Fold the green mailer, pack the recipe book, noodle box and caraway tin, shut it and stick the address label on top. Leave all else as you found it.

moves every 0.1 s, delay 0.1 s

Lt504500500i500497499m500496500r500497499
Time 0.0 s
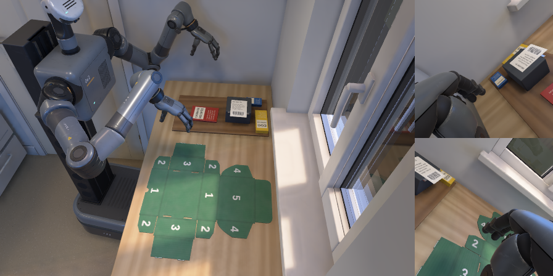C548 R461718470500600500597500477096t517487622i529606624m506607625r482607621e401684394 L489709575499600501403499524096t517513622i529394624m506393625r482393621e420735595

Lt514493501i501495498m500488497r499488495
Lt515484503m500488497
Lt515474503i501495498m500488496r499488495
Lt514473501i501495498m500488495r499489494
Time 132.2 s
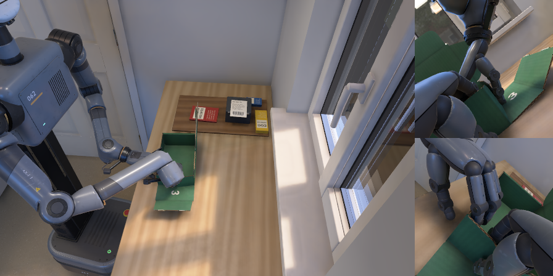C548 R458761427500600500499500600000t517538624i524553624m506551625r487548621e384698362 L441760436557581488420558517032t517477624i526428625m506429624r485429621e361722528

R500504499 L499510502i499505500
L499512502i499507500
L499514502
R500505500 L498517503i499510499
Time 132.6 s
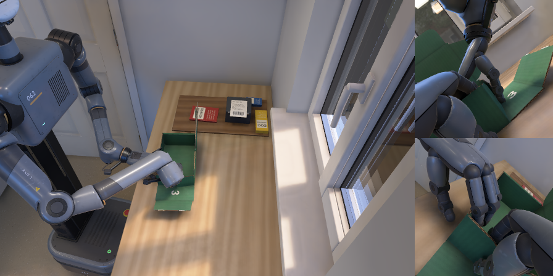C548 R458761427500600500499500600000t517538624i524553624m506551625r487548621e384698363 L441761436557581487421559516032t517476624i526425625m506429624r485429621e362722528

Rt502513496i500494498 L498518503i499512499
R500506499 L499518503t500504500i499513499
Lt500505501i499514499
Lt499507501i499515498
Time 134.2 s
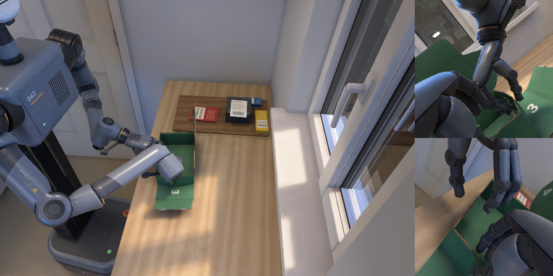C548 R458749427500600500499500600026t517524624i525567625m506566625r486566621e384695359 L440741443541591491411542517044t516484624i526424625m506423624r485423621e357721530

R498457487505503500500m500512500r499511500 L504499530505498525500e509503495
R497464474510505500500t500495500r499507500 L504500528505498525500e513504492
R495477461516507500500 L502500520504498520500
R492489452520509499500 L501500512503499513500
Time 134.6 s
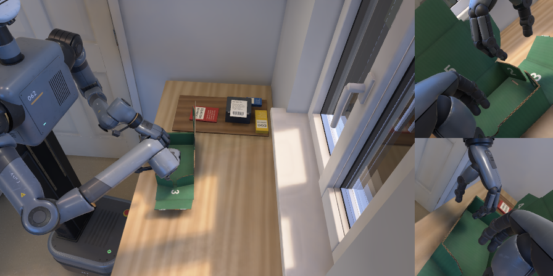C548 R457730420501599511504489599051t517512623i527581625m506580625r484580621e381690351 L441741456505600498401505516044t516484624i526423625m506423624r485423621e360722529

R491496448521510498500 L500500506
R491500448522510498500
R493512451524508498500 L500500501500500500500
R495525455525506497500 L500501501
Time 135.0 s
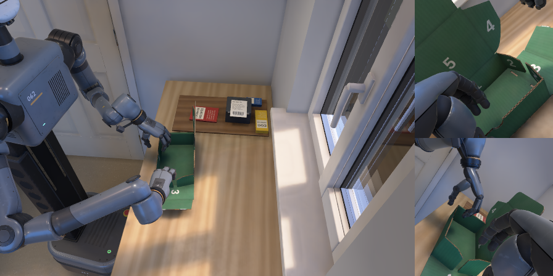C548 R453728398509591541517458589052t517512624i527581625m506581625r484581621e363694342 L440741458497600500401497516044t516484624i526423625m506423624r485423621e363722527

R497536463523505496500
R498541473519503496500
R498534488511501498500
R499524499
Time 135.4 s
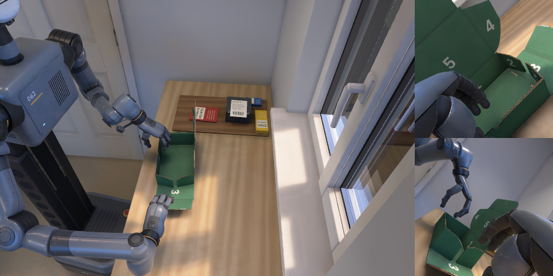C548 R452743385517572567518431570052t517512624i527581625m506581625r484581621e358703348 L440741458497600500401497516044t516484624i526423625m506423624r485423621e362722527

R500512502
hold
hold
hold
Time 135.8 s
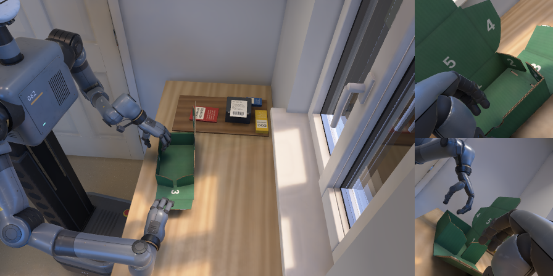C548 R452747385517572567518430570052t517512624i527581625m506581625r484581621e361704350 L440741458497600500401497516044t516484624i526423625m506423624r485423621e362722527

hold
L500510500501499502500t500497500i500503500m500502500r500502500
L500520500501498503500t500494500i500505500m500505500r500505500
L500524499500497503500
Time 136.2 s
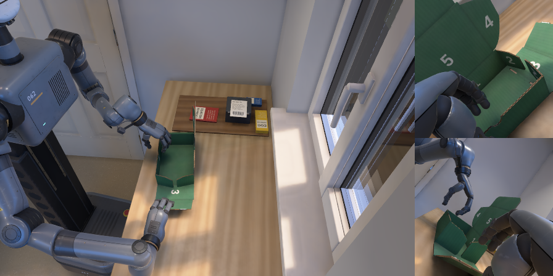C548 R452747385517572567518431570052t517512624i527581625m506581625r484581621e361704350 L440744458495600501401495515041t516483624i526425625m506424624r485424621e362722527

L499522499500497503500t500495500i500505500m500505500r500505500
L499517500t500496500i500505500m500505500r500505500
L499511500500499502500t500496500i500505500m500505500
L499506500t500495500i500505500m500505500r500504500
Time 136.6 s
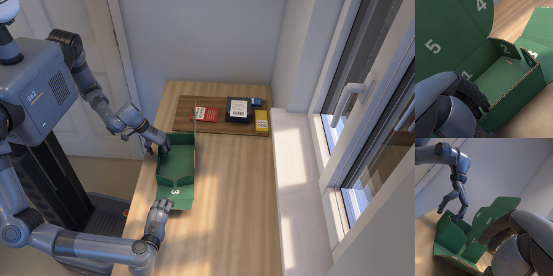C548 R452747385517572567518431570052t517512624i527581625m506581625r484581621e360704350 L440753458491600501401491512028t516476624i525432625m506432624r485431621e361722526

Lt500495500i500505500m500505500r500504500
L500500500t500495500i500505500m500505500r500504500
Lt500495500i500505500m500505500r500504500
Lt500495500i500505500m500505500r500504500
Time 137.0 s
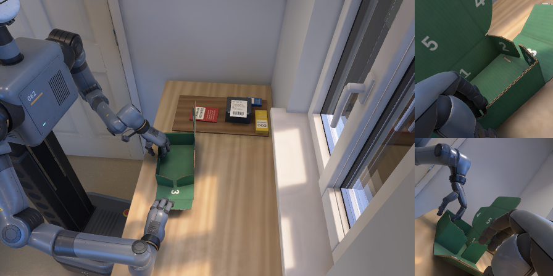C548 R452747385517572567518431570052t517512624i527581625m506581625r484581621e360704350 L440754458490600501401490511017t517471624i525437625m506437624r486435621e361722526

Rt507509500i501506500m500506501r500506500 Lt500495500i499506500m500505500r500504500
Rt506506501 Lt500495500i499506500m500505500r500505500
Rt507510500i501506500m500506501r500506500 Lt500495500i499506500m500505500r500504500
Rt506512498i501506500m500506501r499506500 Lt500494500i499507500m500505500r500505500
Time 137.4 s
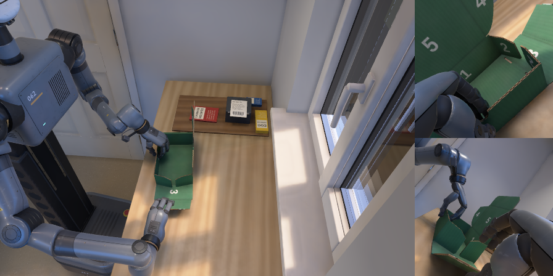C548 R452747385517572567518431570051t523518624i527586625m506586625r484586621e360704350 L440754458490600501401490511005t517465624i524443625m506443625r486441621e361722526

Rt506513497i501506499m500506500r499506500 Lt500494500m500505500r500505500
Rt506512497i501506499m500506500r499506500 Lt500497499i500504499m500500499r501506500
Rt506512496i501506499m500506500r499506500 Lt502487495i499509496m500502498r501508500
Rt505512495i501506499m500506500r499506499 Lt503476489i499514493m500505497
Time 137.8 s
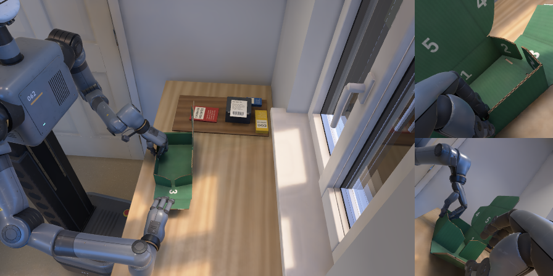C548 R452747385517572567518431570044t530532621i528593624m506593626r483593621e360704350 L440754458491600501401491511000t516463624i524447626m506447624r487447621e361722525

Rt505512495i501506499m500506500r499506499 Lt504470486i499515492m500506497
Rt504511494i501506499m500506500r499506499 Li499516492r500504498
Rt504511494i501506499m500506500r499506499 Li498518491m500507497r500505497
Rt503511493i501506498m500506499r499506499
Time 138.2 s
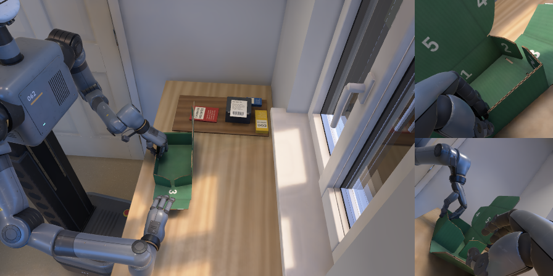C548 R452747385517572567518431570038t536546615i529601623m506601626r483601620e360704350 L440754458491600501401490511000t516461623i524446625m506448623r487450621e361722526

Rt503510492i501506498m500506499r499506499
R503500498497501501500t502510492i501506498m500506499r499506498
R515498493487505504500t502509493i501505498m500506499r499506498
R526497488479508507500t502507495i501505498m500506499r499506498
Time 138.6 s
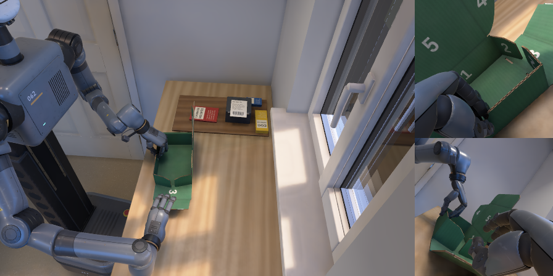C548 R453747384517575564520434572033t539559606i529608621m506608625r482608618e361704350 L440754458491600501401491512000t516461623i524447625m506448623r487450621e361722526

R530497486475509509500t502506496i501505498m500506499r499505498
R531499488475509509500t502505497i501505498m500506498r499505498e520478490
R534504493475509508500t502504498i501505498m500506498r499505498
R535511500476508508500t502504498i501505498m500506498r499505498
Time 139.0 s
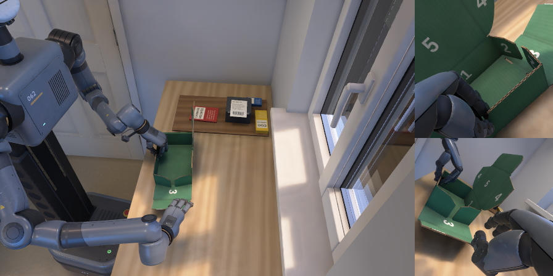C548 R466747378511594531538467587032t542566601i530614618m506616623r481615616e367696346 L440754458491600501401491512000t516461623i524447625m506448623r487451621e361722526

R535519510480507508500t502504498i501505498m500506498r499505498
R531522516485505506500t502504498i501505497m500506498r499505497
R523519515489503504500t502504497i501505497m500506497r499505497
R514513511493502502500t501505497i501505497m500506498r499505497 L500501500500500499500
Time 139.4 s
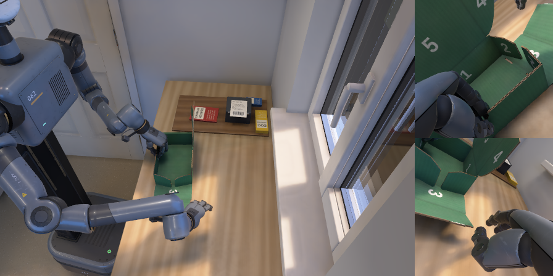C548 R480756381501600504548496588034t544571599i531620615m506623621r481621613e382691353 L440754458491600501401491511000t516461623i524447625m506448623r487451621e361722526

R505506505497501501500t501505496i501505497m500506497r499505497 L498505500500500498500
Rt501505496i501505497m500506497r499505497 L497507500500500498500i499518492r500503499
Rt500505496i501505497m500505497r499505497 L497508500
Rt500505496i501505497m500505497r499505497
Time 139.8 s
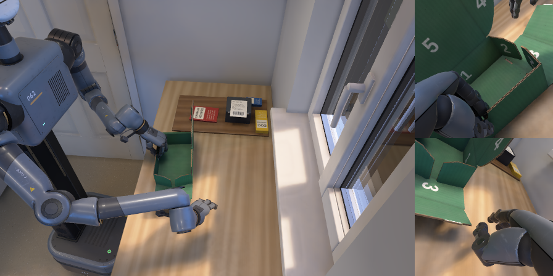C548 R482758382499600500550500587036t546576594i531627611m506631617r480628609e387690358 L440754458494600501401494512000t516461623i524447625m506448623r487451621e360722526

Rt500504496m500505497r499505497
Ri500502498m500505496r499505496
Rt501502498i500502498m500505496r500505496
Rm500505496
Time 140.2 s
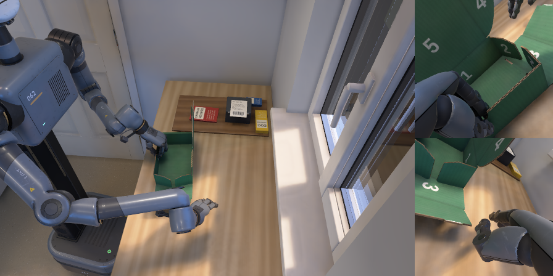C548 R483758382500600500550500587036t546581590i532630609m506637613r479634605e387690358 L440754458494600501401494512000t516461623i524447625m506448623r487450621e359722526

R498507507t501501498i500502499m500505497
R494515516t500500497r500501499
R490519521t502499499i500502498m500503498r500501499
R487519521i500502498m500503498
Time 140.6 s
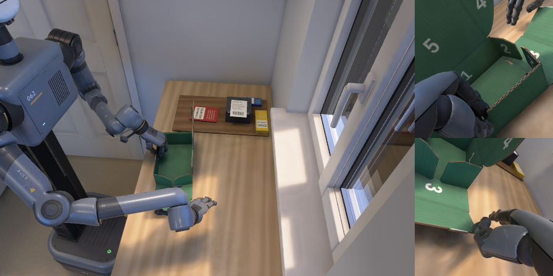C548 R481762387499600500550500587038t547582587i532631609m506642610r479637603e386692358 L440754458494600501401494512000t516461623i524447625m506448623r487450621e359722526

R481513513t502499499
R474505505i500502499
R471500503t502499499i500502498m500502498e472505478
R471499507t501500498i500502498
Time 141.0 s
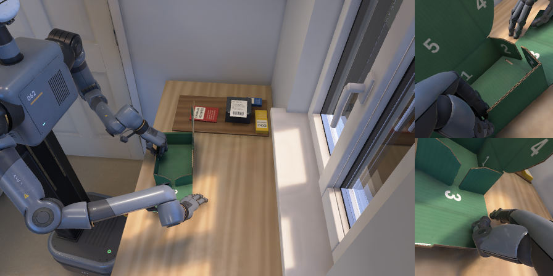C548 R471766392500600500550501587042t549581586i532634606m506645608r479637602e379697355 L440754458494600501401494512000t516461623i524447625m506448623r487450621e359722526

R474499513t500501497i500502498
R477499519t500502497i500502498
R481499524t499502497
R484500526i500502498
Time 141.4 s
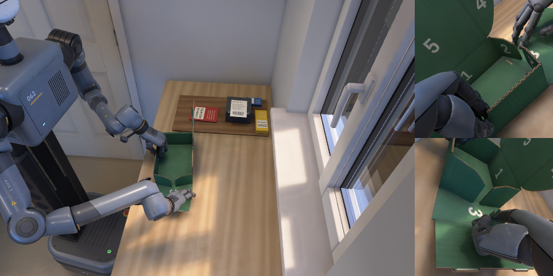C548 R460766399500600500550501587041t550582583i532633607m506647606r479637602e369699349 L440754458494600501401494512000t516461623i524447625m506448623r487450621e360722526

R486500527t500501498i500502498
R487500528i500502498
R491500529
R495501530500500500500t501500499i500502498m500499501
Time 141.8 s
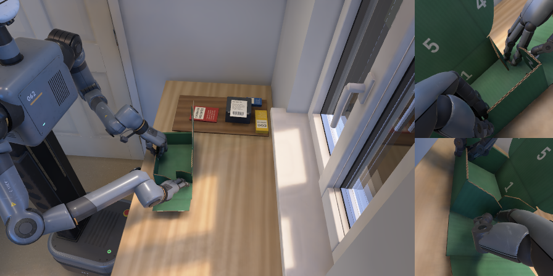C548 R454765411499600500550501587039t550583581i532632608m506646606r479637602e365702350 L439754458494600501401494512000t516461623i524447625m506449623r487451621e360722526

R500502531m500498502
R507503529t501500499r500501500
R512501520t501501499i500502498m500501500r500501500
R512501508 Lt505472488r500504498
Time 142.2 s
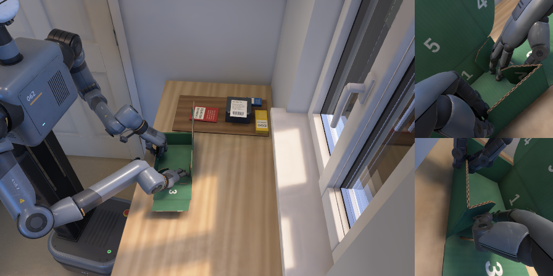C548 R455766423499600500550501587038t551583580i532631609m506644608r479636604e368705356 L439754458494600501401494512000t516461623i524447625m506449623r487451621e359722526

R509500501t500501498i500502498m500502498r500503497
Rt502499499i500502498m500503498r500504496
R494498497500501500500t503498500
R481494494t504498500i500502498
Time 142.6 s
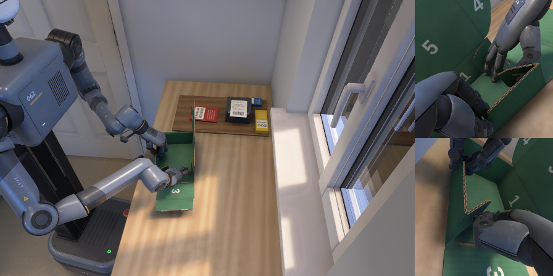C548 R456765424500600500549500587039t552584578i532630610m506649605r479637603e370705357 L440754458494600501401494512000t517461624i524447625m506449623r487452620e359722526

R483494481500495501500t500501498i500502498m500503497r500501499 L499507500500500501500
R498495464500487501500t498502497r500500501
R509497455500483500500i500502498m500503497r500498502
R514496451500482500500t500501499i500502498m500502498r500500501
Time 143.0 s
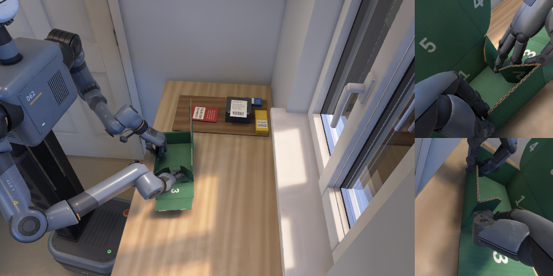C548 R452763414500600500538500593039t552585576i532629611m506651603r479638602e367702351 L439754458495600501401494511000t517462624i524447625m506449623r487452620e359722526

R505496453500483501500t502501500i500502498r500502499
R496495454500486501500t503500500i500502498
R486496456500489501500t503500500i500502498r500503497
R480497458500491501500r500503497
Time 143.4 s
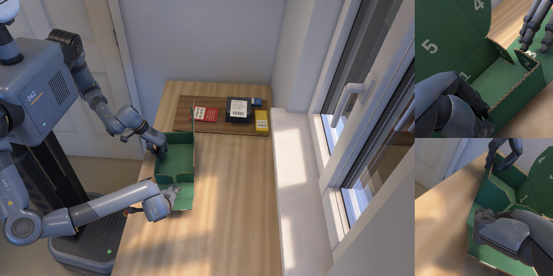C548 R452761393500600500515500599038t553586576i531627612m506653601r479640601e369695346 L440754458494600501401494512000t517462624i524447625m506449623r487452620e359722526

R473499464500490501500t501501499i500502498r500503497 Lr500502499
R467501470500488501500t501501499
R461504483500485501500i500502498r500502498
R457506495500483500500t501500499
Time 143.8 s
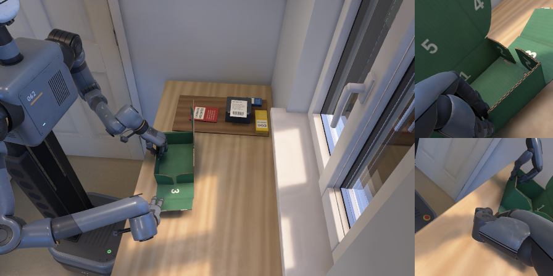C548 R439761379500600500497500600036t555586575i531625613m506653601r478643598e361691339 L440754458494600501401494512000t517462624i524447625m506449623r487452620e359722526

R469505501500487500500i500502499
R488503502t500500498
R500501501500499501500
Rt500501498i500502498
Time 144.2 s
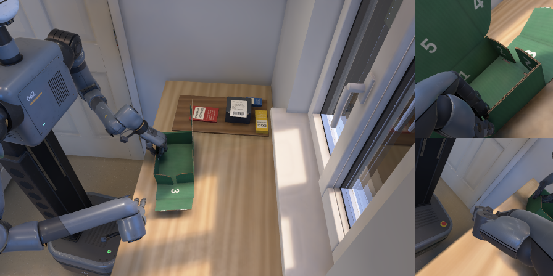C548 R428763379500600500482500598037t556586573i531627612m506653601r478644597e354690335 L440754458494600501401494512000t517461624i524447625m506449623r487452620e359722526

hold
R502501510t500501499
R504501522t500501499i500503498
R511501526t501501499i500503497
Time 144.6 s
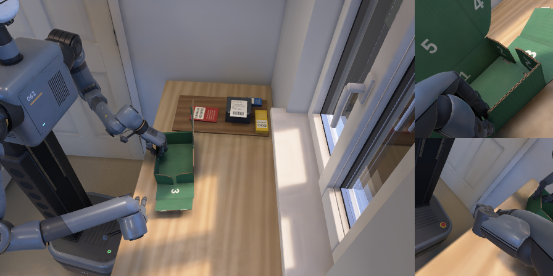C548 R428763382500600500482500598036t556587572i532628611m506653601r478644597e354690336 L440754458494600501401494511000t517462624i524447625m506449623r487451620e359722526

R518500521i500502498
R524500513t501501499i500502498
R528500507i500504497
R529500507t501500499i500504497
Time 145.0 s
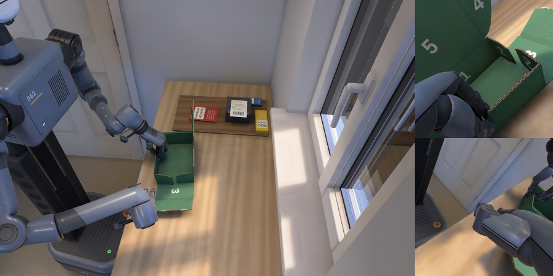C548 R437763390500600500482500598037t557589571i532631608m506653601r478644597e362693341 L440754458494600501401494511000t517461624i524447625m506449623r487451620e359722526

R528500512t501500499i500503497
R526499517t500500499e525499516
R524499521t500501499i500502498e524498517
R523500522t500501499i500503497
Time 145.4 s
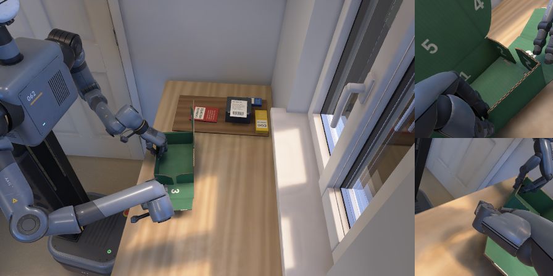C548 R448762396499600500482500598038t558589569i532635605m506653601r478644597e373694347 L440754458494600501401494511000t517461624i524447625m506449623r487451620e359722526

R523500522t500501499i500504497
R517501524t501501499i500503497
R510501528i500502498
R501501528t502500499i500502498
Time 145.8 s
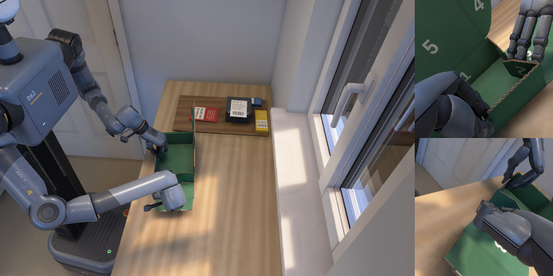C548 R456762406499600500482500598039t558590568i533639601m506653602r478644597e383694356 L440754458494600501401494511000t517461624i524447625m506449623r487451620e359722526

R490501527t502500500
R487501518 Lt504472487r500501500
R492500507t501501500i500502498
R508492500
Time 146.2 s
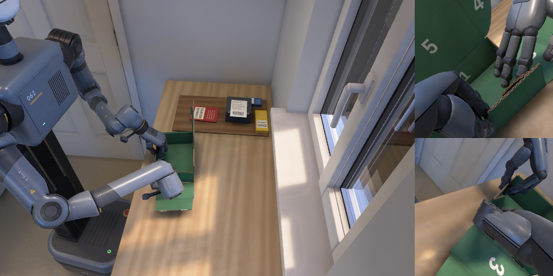C548 R453763416500600500482500598039t560590568i533640600m506653601r478644597e382696358 L440754458494600501401494511000t517461624i524447625m506449623r487451621e359722526

R525480497t501501500
R526469491500501500500t501500500i500502498
R514464483501502500500
R499471470502503500500i500502498
